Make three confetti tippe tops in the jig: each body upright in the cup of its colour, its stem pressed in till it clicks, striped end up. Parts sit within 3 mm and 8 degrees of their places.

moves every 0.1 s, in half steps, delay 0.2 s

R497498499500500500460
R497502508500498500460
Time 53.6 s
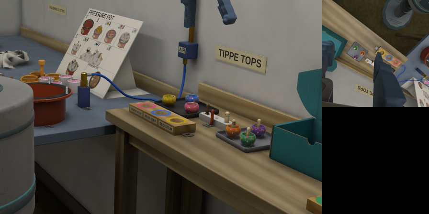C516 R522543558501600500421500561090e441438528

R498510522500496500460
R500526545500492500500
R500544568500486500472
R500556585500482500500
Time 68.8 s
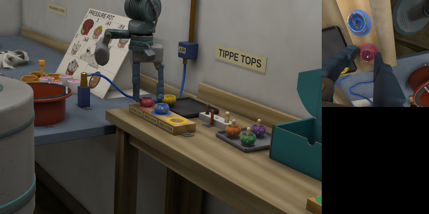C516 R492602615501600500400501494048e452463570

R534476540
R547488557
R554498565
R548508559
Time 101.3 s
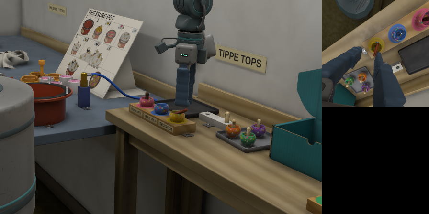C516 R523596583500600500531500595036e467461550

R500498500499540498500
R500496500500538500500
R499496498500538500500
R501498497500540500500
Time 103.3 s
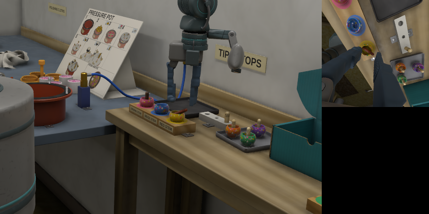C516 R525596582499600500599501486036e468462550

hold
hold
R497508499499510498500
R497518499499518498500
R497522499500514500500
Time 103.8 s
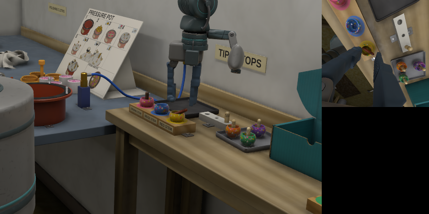C516 R525597582500600500599500483036e468463550

R497518499500506500500
R494510500
R488502502
R488494502
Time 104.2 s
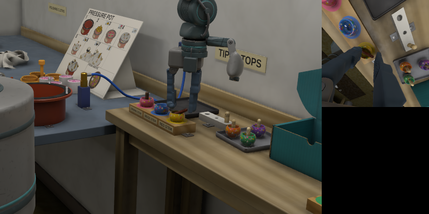C516 R525601582500600500597500477036e470465551

R492490501
R494488500
R492486501
R490486502
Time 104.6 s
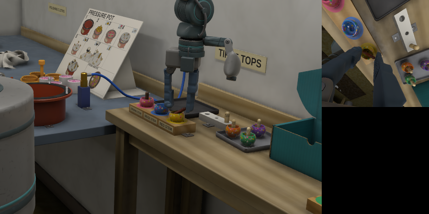C516 R523600583500600500597500477036e469464551

R490488502
R489490500
R487490500
R488490502
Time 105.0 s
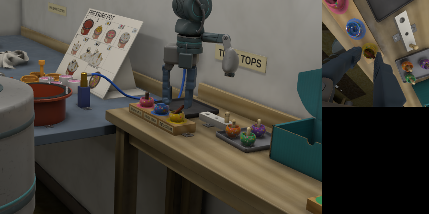C516 R522598583500600500597500477036e467462551

R488490502
R488492502
R486492503
R486492503
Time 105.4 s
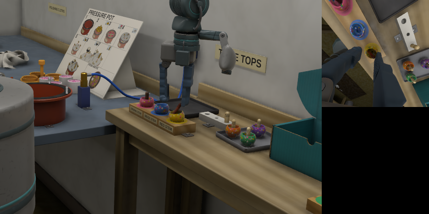C516 R520597583500600500597500477036e465461551

R485494501
R487494500
R488494502
R494496502
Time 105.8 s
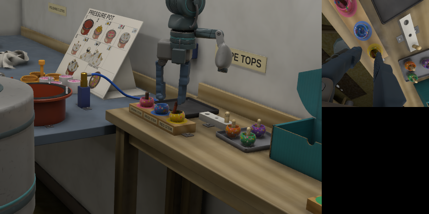C516 R518596584500600500597500477036e464460551

R500496500
R503494497
R499490498
R497488499
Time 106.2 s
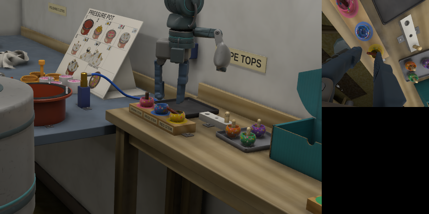C516 R518595584500600500597500477036e464459551

R496488500
R497492499
hold
hold
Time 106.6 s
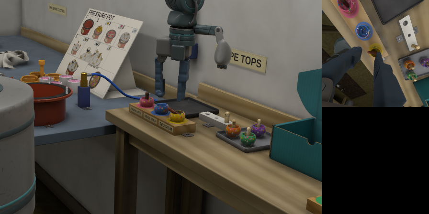C516 R517594584500600500597500477036e463458550

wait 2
R496496501500490500521
R496498501500478500500
R494498500500468500500
R494498500502462499500
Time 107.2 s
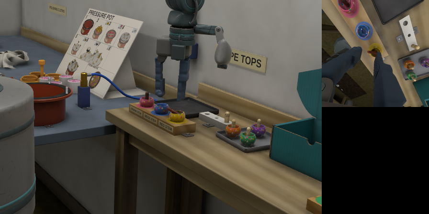C516 R517594584500600500598500482042e463458550

R494496500502460499500
R494498500500460500500
R494498500500462500500
R494498500500462500500
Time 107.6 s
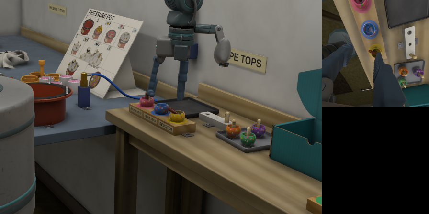C516 R517594584500600500600500509057e463458550

R494498500500462500500
R494498500500460500500
R494498500500460500500
R494498500502462499500
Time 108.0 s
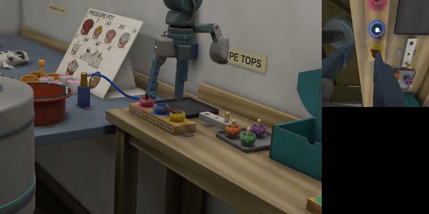C516 R516594584500600500593500536057e462458551

R494498500502462499500
R494496500500462500500
R496496500500462500500
R496498500500460500500
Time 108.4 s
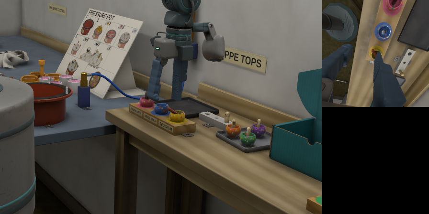C516 R515594584500600500581500558057e462458551

R494498500500460500500
R494498502500462500500
R494498502502462499500
R494498500502462499500
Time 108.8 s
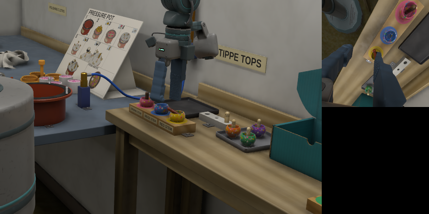C516 R515594584500600500558500581057e462458551

R494498500500462500500
R494498500500462500500
R494500500500460500500
R494498500500460500500
